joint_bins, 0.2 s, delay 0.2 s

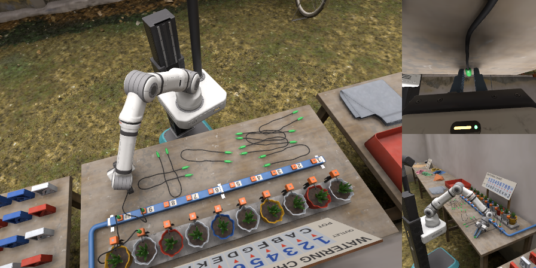R joints 58 44 93 -39 77 -36, 211 -489 17, -73 2 -68, -1 -100 -1, 20. Torso joints 407. Base. Camera 802 -364 969, -45 26 -85, 56 83 -5

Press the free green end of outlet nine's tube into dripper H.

128 128 128 128 128 128 1 128 128 128 128
